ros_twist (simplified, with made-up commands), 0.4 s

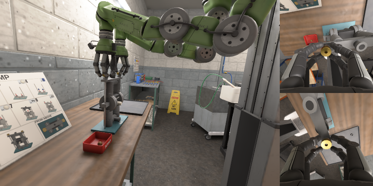R 575 -152 278, 0 0 -100, 93 -35 0, 23, tips 18 -20 147, 18 19 147, -18 19 147, -18 -19 147. L 581 38 277, 0 0 -100, -20 -98 0, 15, tips 19 16 146, 18 -15 146, -18 -17 146, -18 15 146. Base. Camera 334 649 318, 14 -97 -18, -99 -15 6

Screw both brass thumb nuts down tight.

right_twist: {linear: {x: -0.001, y: 0.001, z: -0.001}, angular: {x: 0.00, y: 0.00, z: 2.05}}
right_gripper: {position: 0.021}
right_thumb: {thumb_x: 0.000, thumb_y: 0.000, thumb_z: 0.000}
right_index: {index_x: 0.000, index_y: 0.000, index_z: 0.000}
right_middle: {middle_x: 0.000, middle_y: -0.002, middle_z: -0.001}
right_ring: {ring_x: 0.000, ring_y: 0.000, ring_z: 0.000}
left_twist: {linear: {x: 0.000, y: 0.003, z: 0.002}, angular: {x: 0.00, y: 0.01, z: 2.08}}
left_gripper: {position: 0.021}
left_thumb: {thumb_x: 0.002, thumb_y: -0.003, thumb_z: 0.003}
left_index: {index_x: 0.000, index_y: 0.004, index_z: 0.003}
left_middle: {middle_x: 0.000, middle_y: 0.005, middle_z: 0.002}
left_ring: {ring_x: 0.000, ring_y: -0.003, ring_z: 0.002}
cmd_vel: {linear: {x: 0.000, y: 0.000}, angular: {z: 0.000}}
